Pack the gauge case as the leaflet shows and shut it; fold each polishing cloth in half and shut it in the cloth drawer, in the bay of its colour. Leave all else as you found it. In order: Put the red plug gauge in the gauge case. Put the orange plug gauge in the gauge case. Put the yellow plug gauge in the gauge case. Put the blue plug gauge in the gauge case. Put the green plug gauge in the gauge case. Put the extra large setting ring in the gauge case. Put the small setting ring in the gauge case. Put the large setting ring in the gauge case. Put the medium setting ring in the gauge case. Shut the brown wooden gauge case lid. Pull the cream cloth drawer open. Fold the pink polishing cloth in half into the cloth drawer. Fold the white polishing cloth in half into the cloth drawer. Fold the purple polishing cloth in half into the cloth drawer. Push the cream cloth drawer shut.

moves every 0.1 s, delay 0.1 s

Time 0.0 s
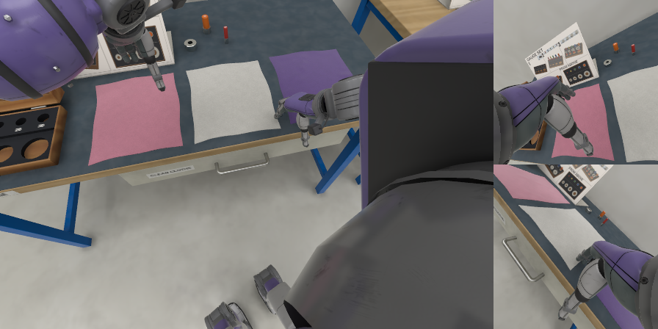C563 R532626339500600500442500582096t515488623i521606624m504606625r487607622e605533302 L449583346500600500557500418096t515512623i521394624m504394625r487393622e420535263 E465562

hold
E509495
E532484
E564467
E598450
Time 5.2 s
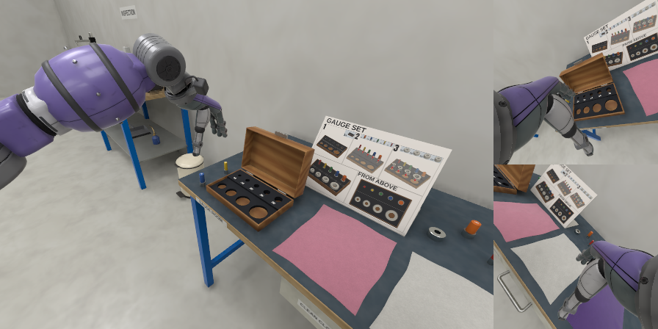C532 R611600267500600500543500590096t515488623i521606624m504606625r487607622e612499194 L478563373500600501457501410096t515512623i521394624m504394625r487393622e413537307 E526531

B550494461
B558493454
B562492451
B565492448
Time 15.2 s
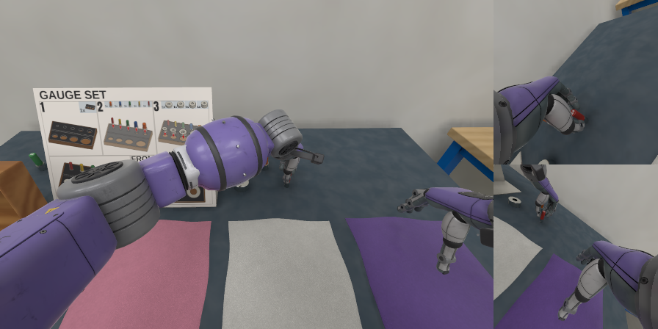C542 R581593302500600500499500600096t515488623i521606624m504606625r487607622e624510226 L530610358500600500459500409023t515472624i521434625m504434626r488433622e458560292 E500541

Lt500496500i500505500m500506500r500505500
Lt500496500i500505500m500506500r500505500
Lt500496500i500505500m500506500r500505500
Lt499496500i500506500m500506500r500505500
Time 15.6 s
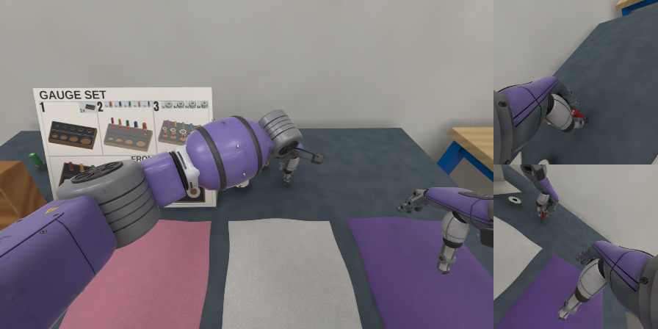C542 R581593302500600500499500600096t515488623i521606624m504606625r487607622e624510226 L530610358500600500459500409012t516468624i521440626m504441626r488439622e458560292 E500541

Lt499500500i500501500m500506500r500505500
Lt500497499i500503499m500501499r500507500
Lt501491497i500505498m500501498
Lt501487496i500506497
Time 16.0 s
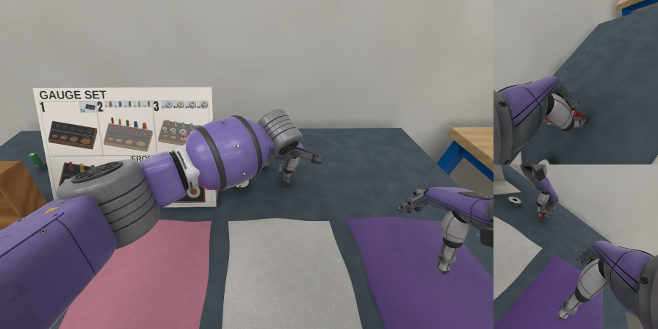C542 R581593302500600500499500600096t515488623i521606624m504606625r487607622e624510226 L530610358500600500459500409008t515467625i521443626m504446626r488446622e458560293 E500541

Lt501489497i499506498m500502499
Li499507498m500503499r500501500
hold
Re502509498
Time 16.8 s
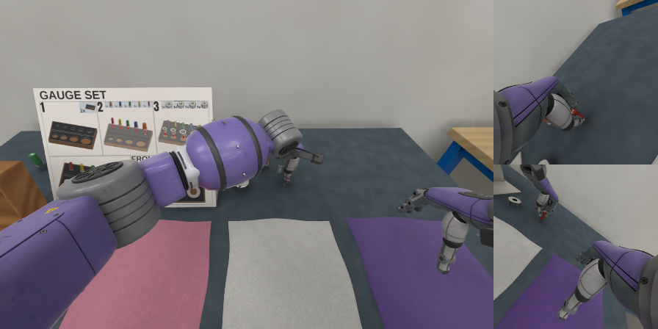C542 R581593302500600500499500600096t515488623i521606624m504606625r487607622e626516224 L530610358500600500459500409005t515465624i521443626m503446625r488450622e458560292 E500541

R498500504t500508501i500492501m500492500r500492500e502517502 L500496500
R496500509500499500500t500511501i500489501m500488500r500488500 L500491500
R492498519500498500500t500512500i500487500m500488500r500488500 L500481500
R488497528500497500500t500512500i500489500m500488500r500488500 L499474500
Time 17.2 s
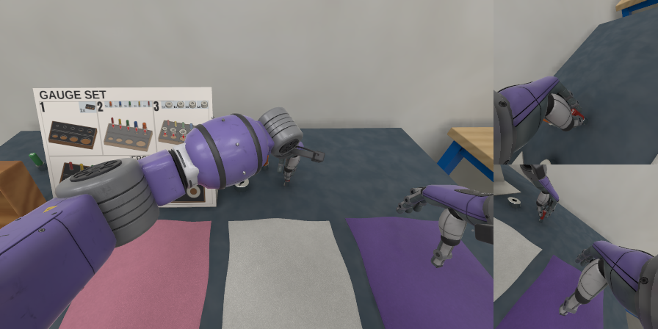C542 R580593304500600500499500600088t515496624i521597626m504598625r488599622e627523224 L530608358500600500459500409005t515465624i521443626m503446625r488450622e458559293 E500541

R486497534500497500500t500512500i500489500m500488500r500488500 L497471499
R482496538500497499500t500512500i500489500m500488500r500488500e481574539 L493471496499499499500
R479495540500496499500t500506500i500498500m500499500r500495500 L486475492499498499500
R479495540500496499500t501517498i500492499m500497499r500496500 L480482489500497500500t502490497i499509497
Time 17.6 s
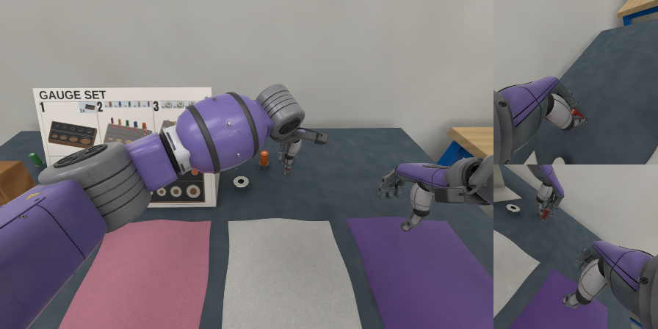C542 R574592318499600500494500600058t515510624i521583626m504583625r488583622e623554236 L528596357500600500460500408005t515465624i521443626m503446625r488450622e454554294 E500541

R481497540500496500500t500502500i500497500m500497500 L474490486500497500500m501503499
R481496539501496500500t500507500i500494500m500495500 L470493483500496500500t503488496i499510496
R479496538501496500500t499495501i500501501 L467495481499496500500t502487496
R477496536501496500500i500501500m500499500 L466495479499496500500e466505492
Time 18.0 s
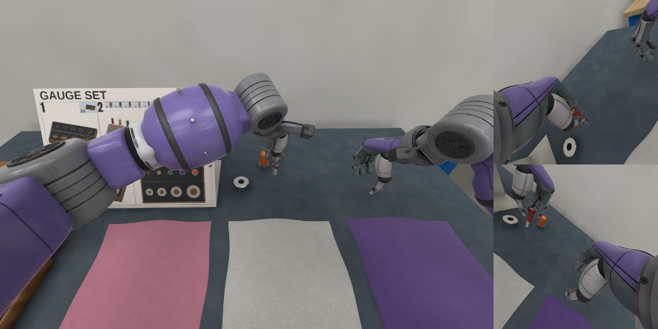C542 R566590335500600499488501599045t515519624i521577625m504579625r488579622e612566255 L518591351501600501465501406005t515465624i521443626m504446625r488450622e442553294 E500541

R475498532501497500500 L467497480499496501500
R472499530501497499500t500498500 L468497480499496501500
R468499527501497500500 L468495480499496500500
R465500524501497500500 L467496480499496500500
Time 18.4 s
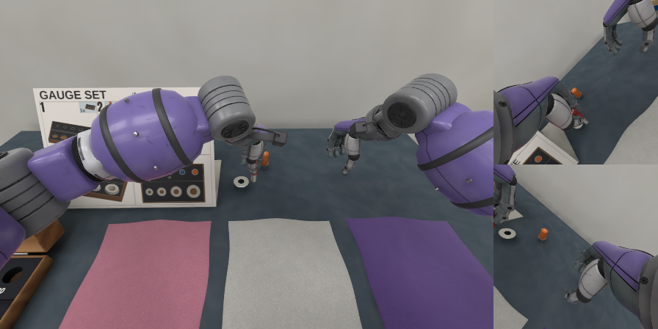C542 R554589350500600499482501598048t515516625i521578625m504578625r488579622e599568270 L504588342500600501470501404005t515465624i521443626m504446625r488450622e427554290 E500541

R464500524501497500500 L467496480499496500500
R463500525501498500500 L467496481500497500500
R464500523501498500500 L468498481500497501500
R464500521501497500500 L469499480499497501500
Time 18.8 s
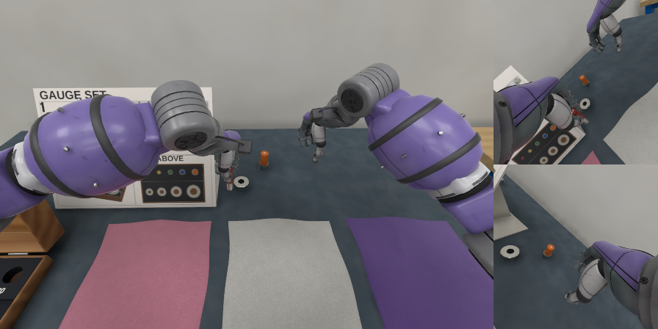C542 R539589361500600499478501598048t515515624i521578625m504578625r488579622e585567281 L490586333501600501476501403005t515465624i521443626m504446625r488450622e413554283 E500541

R464499521500497500500 L469499479499497500500t502489497i500509497
R464500521500497500500 L469500479499497500500t502488496i500510496
R465503521501497500500 L469501479499497500500t501491497i499508497m500502499
R469508519 L470501479499497500500
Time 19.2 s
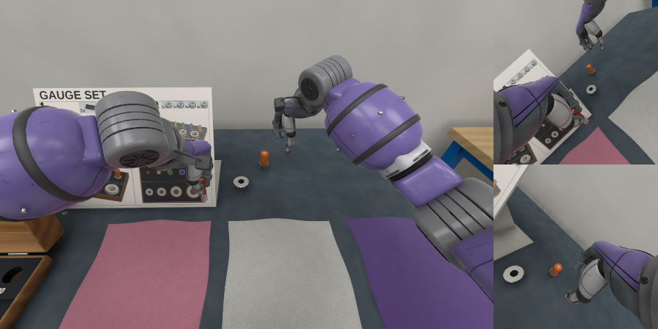C542 R523589370500600499474501596048t515515624i521578625m504578625r488579622e571564289 L476586324501600500480501402005t516465624i522443626m504446625r488450622e401553274 E500541

R478517516501499500500e479494507 L472500480t501490497i499509497
R489523512e489498503 L476500483500498500500t502489497
R497520508e494502500 L483500488t502491497i500508497
R499514504 L490500493
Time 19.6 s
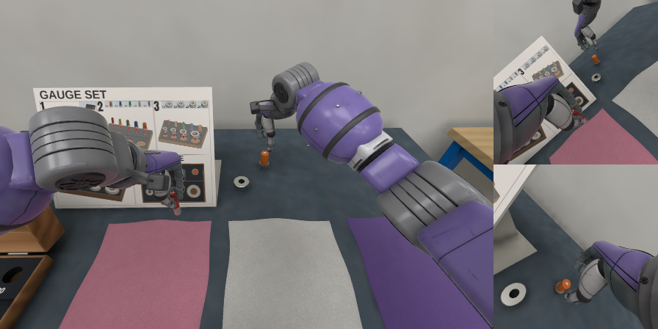C542 R513595377501600499472501596048t515515624i521578625m504578625r488579622e561561292 L464586316501600500484500401005t515465624i521443626m504446625r488450622e391550262 E500541

L495500497
hold
R501500500
hold
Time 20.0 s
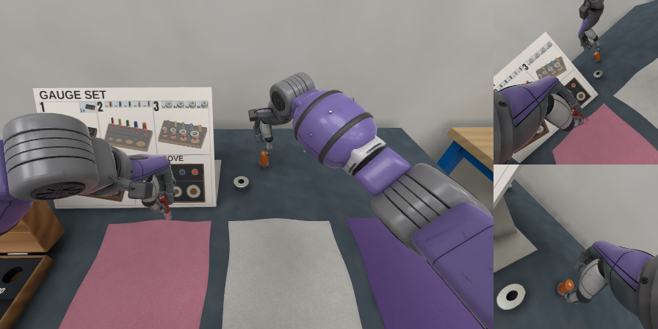C542 R513598378500600500472500596048t515515624i521578625m504578625r488579622e559562292 L461586314501600500484500401005t516465624i522443626m504446625r488450622e388549259 E500541

R500501501t500503500i500497500m500497500r500497500
R500503501t500504500i500498500m500499500r500496500
R501505501t501513498i500493499m500497499 Lt501490497i499508497
R502511501t500502500i500499500m500499500r500498500 Lt501489497
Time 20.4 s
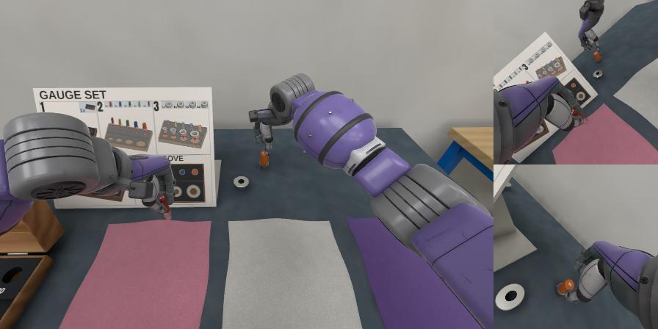C542 R513599378500600500472500596043t515518624i521576625m504577625r488576622e559562292 L461586314501600500484500401005t516465624i522443626m504446625r488450622e388549259 E500541

R502516502500500501500t501509499i500494500m500496500 L500500500500499500500i499509497
R501519502t500495501i500501501m500499501
R501518501i500501500
R500513501
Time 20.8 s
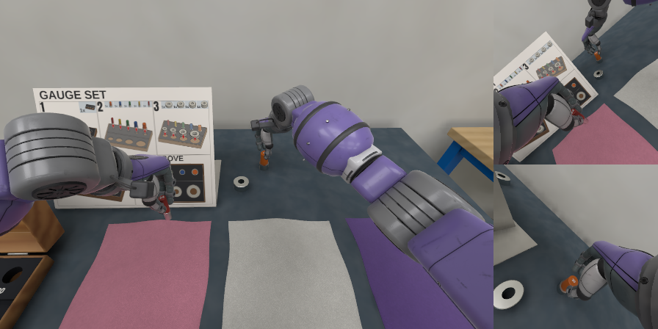C542 R514606379500600500472500596035t515523624i521572626m504574625r488575622e558564291 L461586314501600500485500401005t515465624i521443626m504446625r488450622e388549259 E500541

R500507501
R500503500
hold
hold
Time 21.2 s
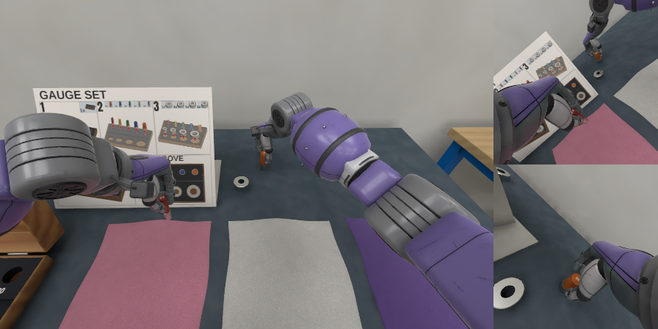C542 R514609379500600500472500596040t515519625i521574625m504574626r488575622e558565291 L461586314501600500485500401005t515465624i521443626m504446625r488450622e388549259 E500541

hold
Rt500504500i500498500m500497500r500497500
Rt500506500i500495500m500495500r500495500
Rm500494500r500495500
Rt500505500i500495500m500494500r500495500
Rt500505500i500495500m500494500r500495500
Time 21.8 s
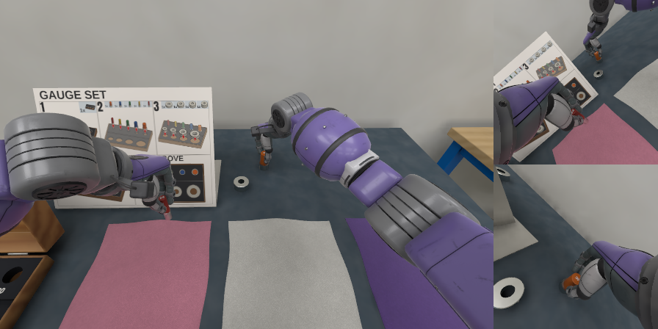C542 R514609379500600500472500596030t515524625i521570625m504569626r488570622e558565291 L461586314501600500485500401005t515465624i521443626m504446625r488450622e388549259 E500541

Rt499500500m500494500r500495500
Rt500498500i500495500m500494500r500495500
Ri500495500m500494500r500495500
Ri500495500m500494500r500495500
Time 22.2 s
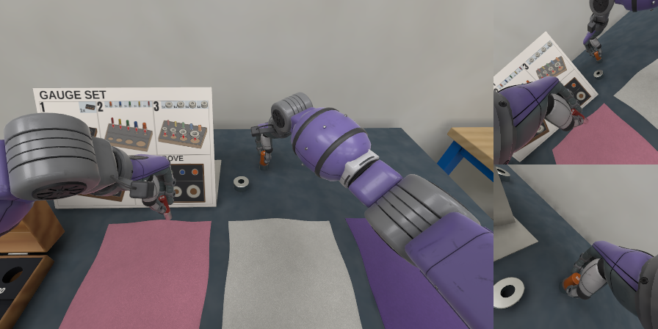C542 R514609379500600500472500596024t515524625i521564625m504561626r488564622e558565291 L461586314501600500485500401005t515465624i521443626m504446625r488450622e388549259 E500541

Ri500495500m500494500r500495500
Ri500495500m500494500r500495500
Ri500497500m500499499r500495500
Rt500510498i500498499m500498498r500494500
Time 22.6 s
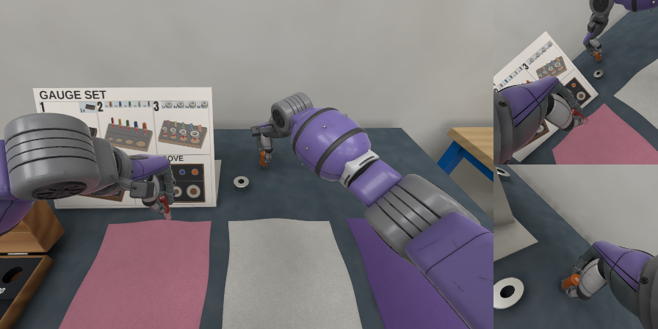C542 R514609379500600500472500596020t515523625i521559626m504556626r488558622e558565291 L461586314501600500485500401005t515465624i521443626m504446625r488450622e388549259 E500541

Rt501518496i500495498m500497498
Rt501519495i499493497m500496498
Rt501515496m500495498
Rt501515496i499490496m501493497r500499500
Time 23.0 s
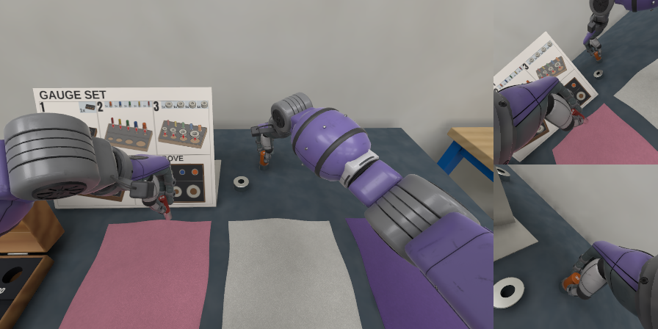C542 R514609379500600500472500596016t515527624i521560626m504557626r488552622e558565291 L461586314501600500485500401005t515465624i521443626m504446625r488450622e388549259 E500541

hold
Ri500490497
hold
R499496500
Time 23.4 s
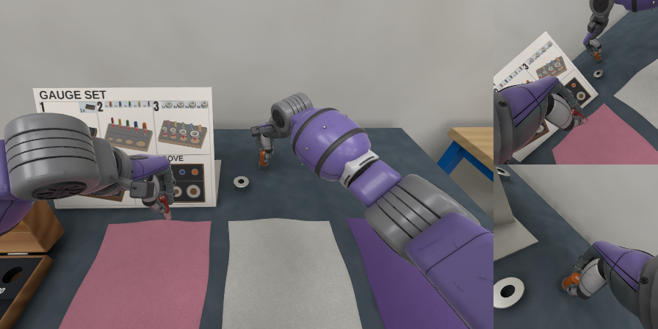C542 R514609379500600500472500596016t516527624i521560625m504556626r488552622e558565291 L461586314501600500485500401005t515465624i521443626m504446625r488450622e388549259 E500541

R499490500
R499479500
R500471499 Lt503489497
R502465495t500516496i499490496
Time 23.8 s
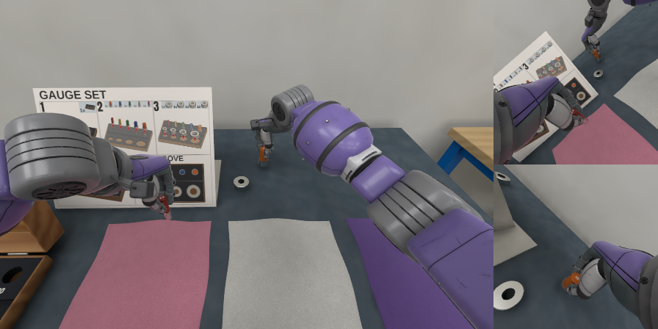C542 R514603379500600500472500596016t516527624i521560626m504556626r488552622e558564291 L461586314501600500485500401005t515465624i521443626m504446625r488450622e388549259 E500541

R505467489t500518495i499488496m500493497
R508473479t501520494i499487495m500492497e524499496
R510482471t501521494e529505491 Li499510496
R512488465e530509488 Lt502489496
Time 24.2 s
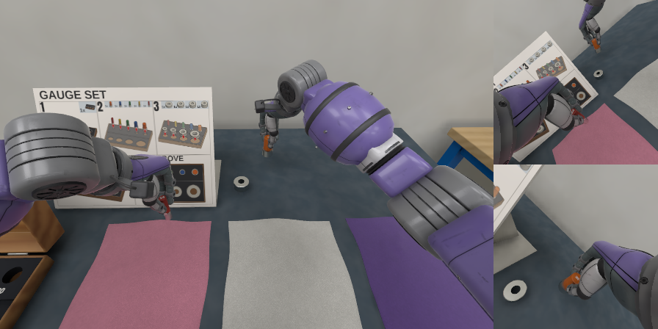C542 R516590372500600500472500596016t515527624i522559625m504556626r488552622e565562291 L461586314501600500485500401005t516465624i522443626m504446625r488450622e388549259 E500541

R512491462e530511485 Li499511496
R512493460e529510484 Lm500503499
R513494459
R512496459499502500500 Lt501488496
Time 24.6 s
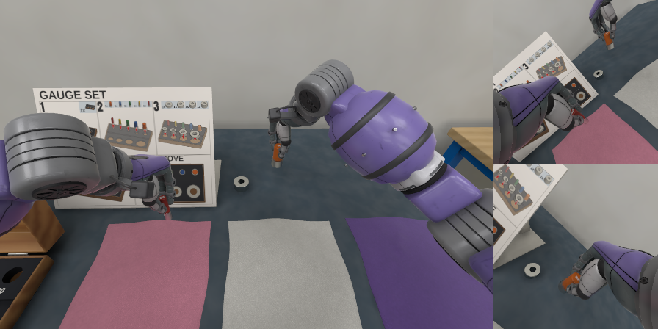C542 R521587356500600501472499596016t515527624i522559625m504556626r488552622e578566285 L461586314501600500485500401005t516465624i522443626m504446625r488450622e388549259 E500541

R510498458
R510499457499503500500 Lt502487496
R510499458499503500500
R509500459499503500500
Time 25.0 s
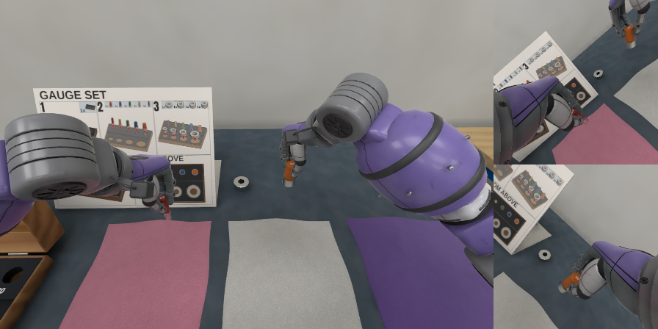C542 R526586337499600501476499597015t515527624i522559625m504556626r488552622e588570277 L461587314501600500485500401005t516465624i522444626m504446625r488450622e388549259 E500541

R509500460499503500500
R508500464499502500500
R507500469499502500500e514499488
R504500479
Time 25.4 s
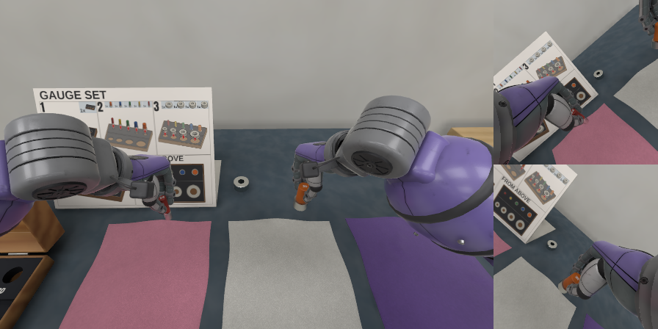C542 R530586321499600501479499598015t515527624i522559625m504556626r488552622e596572270 L461586314501600500485500401005t516465624i522443626m504446625r488450622e388549259 E500541

R502500487499501500500
R501500494
hold
hold
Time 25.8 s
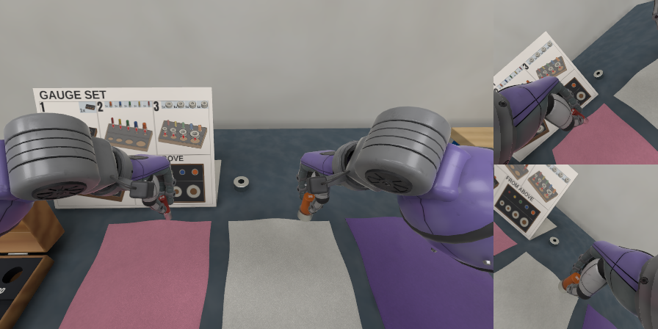C542 R531585316499600500481499598015t515527624i522559625m504556626r488552622e599572267 L461586314501600500485500401005t516465624i522443626m504446625r488450622e388549259 E500541

hold
B498502500
B494506500
B488512501
B482519501
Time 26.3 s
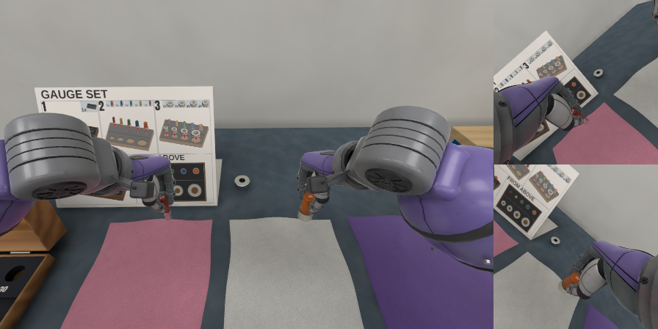C542 R531586316499600500481500598015t515527624i522559625m504556626r488552622e599572267 L461586314501600500485500401005t516464624i522443626m504446625r488450622e389549259 E500541

R498498498500500499500 Lt501487496i498512495 B476525501
B472529501
B470532502
B468535502
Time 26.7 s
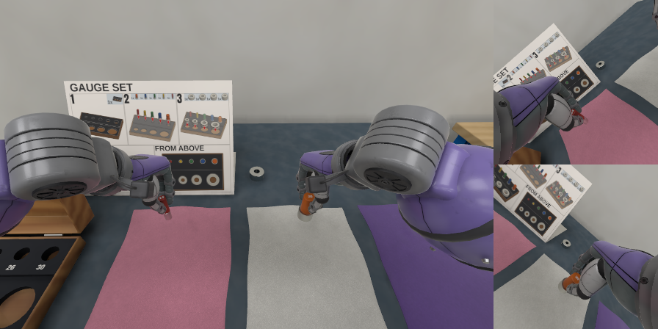C542 R531585316500600500481500598015t515527624i522559625m504556626r488552622e600572269 L461586314501600500485500401005t515465624i520444625m504446625r488450622e390549261 E500541

Lt502487496i500511496 B467535502
B469533502
B471531501
R501500501 B474526501
